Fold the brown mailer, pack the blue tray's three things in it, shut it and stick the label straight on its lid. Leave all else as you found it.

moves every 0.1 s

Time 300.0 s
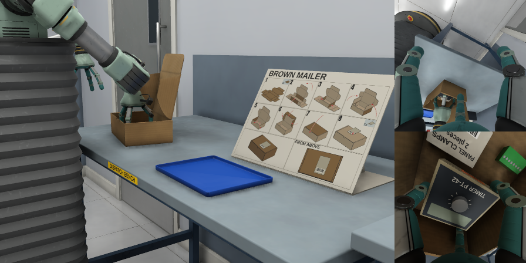C512 R439579633500600500407500463123t500432648i562534647m440533647e449523563 L381545694512599493499507600142t500582647i571459647m428459646e305502691

Rt500496500i503501500m497502500
R500499499t500495500i504502500m496503500
Ri503503500
Rt500498500i500502500m498502500
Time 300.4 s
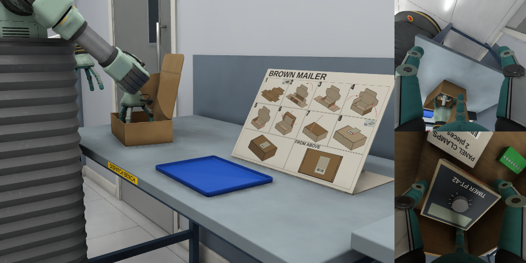C512 R439579633500600500407500463133t500426648i566537647m436536647e449523563 L381545694512599493499507600142t500582647i571459647m428459646e305502691

Rt500499499
hold
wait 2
R500493498
R500483498
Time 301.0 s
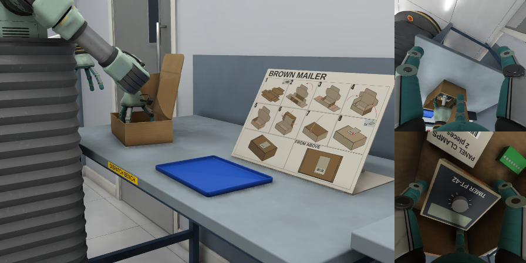C512 R439579633500600500407500463133t500425647i565537647m435537647e449523563 L381545694512599493499507600142t500582647i571459647m428459646e305502691

R500468499
R499452499
R499440499
R499433499e525457513
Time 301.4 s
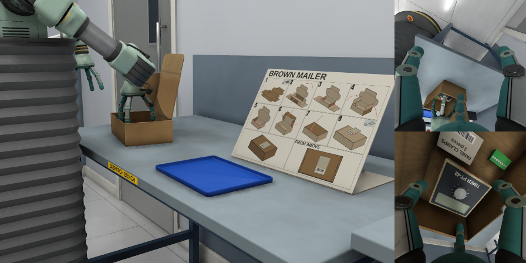C512 R439566633500600501407500463133t500425647i565537647m435537647e455516565 L381545694512599493499507600142t500582647i571459647m428459646e305502691

R500442498e520461512
R500462498499500500500
hold
R499493498
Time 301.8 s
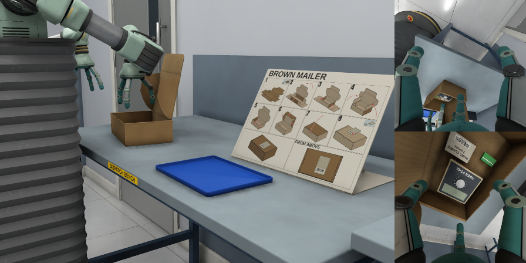C512 R440552633500600500407500463133t500425647i565537647m435537647e460506567 L381545694512599493499507600142t500582647i571459647m428459646e305502691

hold
hold
hold
B497502495
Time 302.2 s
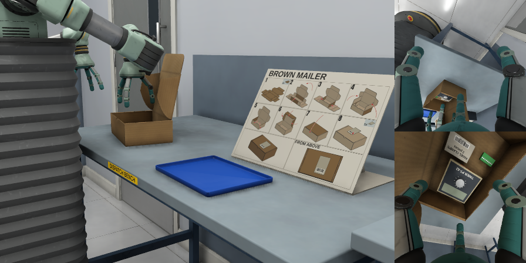C512 R439552633500600500407500463133t500425647i565537647m435537647e460506567 L381545694512599493499507600142t500582647i571459647m428459646e305502691

B490508482
B481517465
B473524450
B468529441
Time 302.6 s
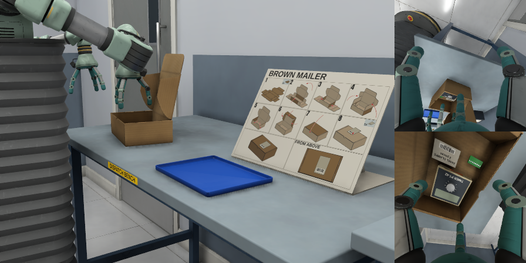C512 R436552624500600500403500474133t500425647i565537647m435537647e451506559 L385545691511599492511507599142t500582647i571459647m428459646e308502696

B467530439
B470527444
B477521455
B486512472
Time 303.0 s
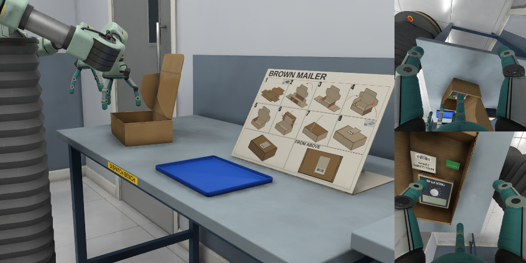C512 R428551614500600500401500489133t500425647i565537647m435537647e432506546 L387545688510599490526507596142t500582647i571459647m428459646e314502704

hold
hold
hold
hold
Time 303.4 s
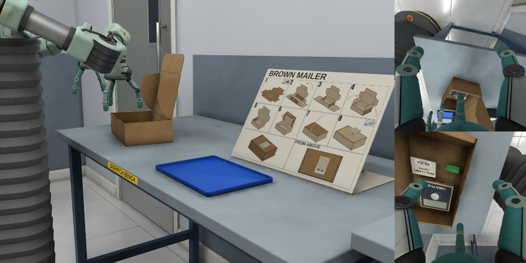C512 R430552613499600500400499490133t500425647i565537647m435537647e431506544 L390545687509599490527507596142t500582647i571459647m428459646e316502705

hold
hold
hold
hold
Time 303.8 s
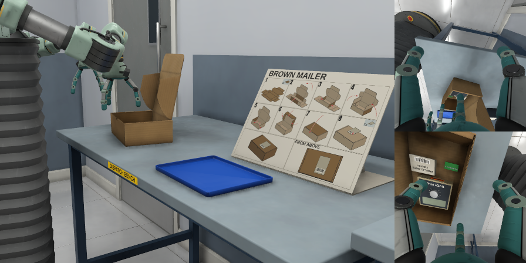C512 R428552614500600500401500490133t500425647i565537647m435537647e431506544 L388545688510599490526507596142t500582647i571459647m428459646e315502705

hold
hold
hold
hold
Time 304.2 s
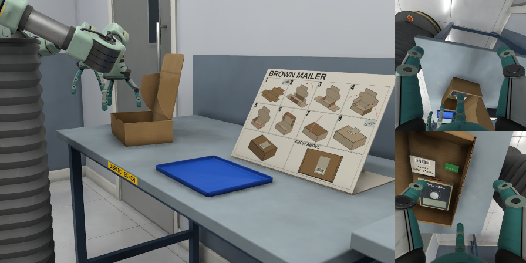C512 R429552613500600500400500490133t500425647i565537647m435537647e431506544 L389545688510599490527507596142t500582647i571459647m428459646e315502705

R507497475502513502500t500503500i499499500m501500500 L498473499498485499500t500497500i498501500m503501500
R517496451503527505500t500511500i491495500m509496500 L499448499497470499500t500489500i491505500m510505500
R526496431504539507500t500512500i491495500m510495500e514499425 L499427499495458499500t500488500i490506500m511506500
R530495425505543508500i491495500m509495500e509499419 L499420497495453499500t500490500i491505500m510506500
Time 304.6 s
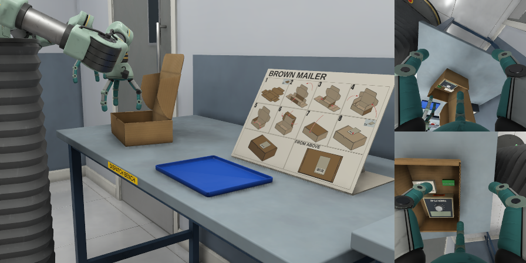C512 R434551599496600503402495518115t500436647i557533647m443533647e434505531 L389530688514599490496510599126t500571647i561464647m438465647e315492709

R534496431505545508500t500500501i497498501m503498501e503500425 L498419497494452498500t500493500i498501499m504502500
R538497443505546508500t500495500i499499500m501499500e499498437 L499419497494451498500i497502500m503502500
R544498460505547508500t500498500i499499500m501499500e498498456 L504424494493451498500t500502500m502501500
R550499474505548508500t500502499i499499499e498498473 L513430488493452498500t500501500i498502500
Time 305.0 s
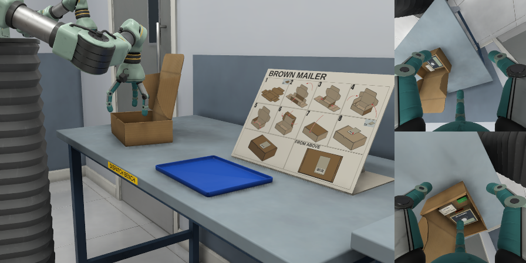C512 R446550583491599513424485563112t500434647i554531647m446531647e434505509 L390505687521598493447517583118t500568647i558466647m442467647e316477712

R554500485505548508500t500505500i496498500m503498500 L529446475494454499500t500502500i498501500m502501500
R554501491505545508500t500512500i487493500m513493500 L544461463495458499500t500493501i490505501m511506501
R541500494504533505500t500503500i497499500m502499500 L555476454496463499500t500498500i498501500m503502500
Rt500499499i503502499m497502499 L560486449497468499500t500492500i492505501m508505501
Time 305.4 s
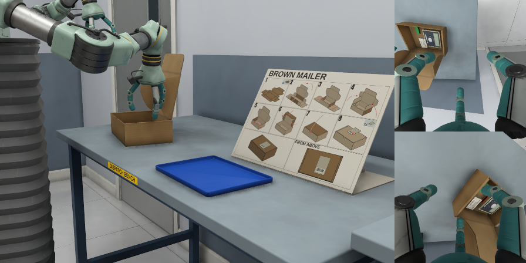C512 R462551580490597522461476589096t500442647i547527647m452528647e434504506 L404494676524597497416522550107t500564648i553469648m448470647e334469712

Rm493504499 L562493447497470498500t500502499i505498499m494497499e583489476
R501498499t500497500 L562496446497472498500t500502499
R499498500500501500500i502501500 L562498447497472498500
L563498447497473498500
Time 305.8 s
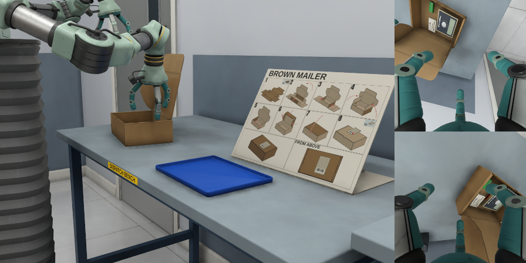C512 R463551580491597522464476590108t500438647i553531646m447531647e435504505 L424493660525597502405524521114t500566647i557468647m443468646e359465704

L563498447497473498500m499499500e571489454
L563498447497473498500i500499500e567489449
L563498446497472498500e564491444
L563499446497472498500
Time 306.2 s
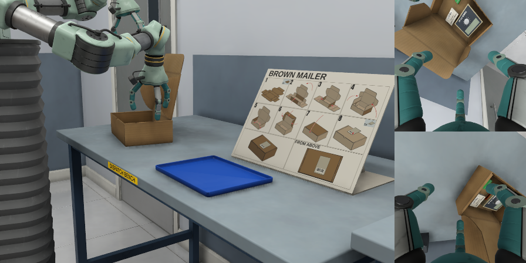C512 R463551580491597522464476590108t500438647i553531647m446531646e435504506 L444493643524597506404525491116t500566647i557467647m443467646e381460689

R498498499 L563498447497473498500
L559499450497474498500
L543500464498481498500
L524499479
